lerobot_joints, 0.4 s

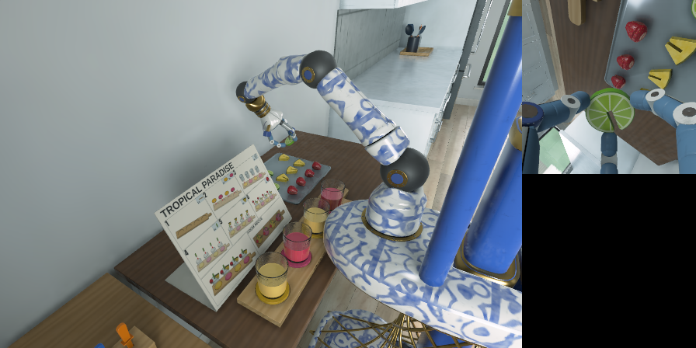R joints 6 45 -8 73 -26 86 7, 502 -216 205, -45 -44 -78, 89 -31 -34, 47, tips 0 -30 146, 28 17 147, -28 16 146. Torso joints 591. Base. Camera 2 724 691, 48 -71 -52, -84 -54 -4
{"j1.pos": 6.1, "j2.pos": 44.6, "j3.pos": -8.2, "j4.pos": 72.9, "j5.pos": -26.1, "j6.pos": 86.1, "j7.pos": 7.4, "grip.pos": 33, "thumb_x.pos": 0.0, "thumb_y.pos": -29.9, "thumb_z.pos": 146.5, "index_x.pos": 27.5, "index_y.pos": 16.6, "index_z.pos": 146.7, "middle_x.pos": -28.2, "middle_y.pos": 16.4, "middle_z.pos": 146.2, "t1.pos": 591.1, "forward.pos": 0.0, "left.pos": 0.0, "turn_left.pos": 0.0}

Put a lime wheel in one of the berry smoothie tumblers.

{"j1.pos": 0.7, "j2.pos": 37.7, "j3.pos": -3.2, "j4.pos": 90.2, "j5.pos": -40.3, "j6.pos": 85.2, "j7.pos": -19.3, "grip.pos": 23, "thumb_x.pos": 0.0, "thumb_y.pos": -24.3, "thumb_z.pos": 145.0, "index_x.pos": 20.6, "index_y.pos": 12.1, "index_z.pos": 144.7, "middle_x.pos": -22.1, "middle_y.pos": 12.9, "middle_z.pos": 144.6, "t1.pos": 591.1, "forward.pos": 0.0, "left.pos": 0.0, "turn_left.pos": 0.0}
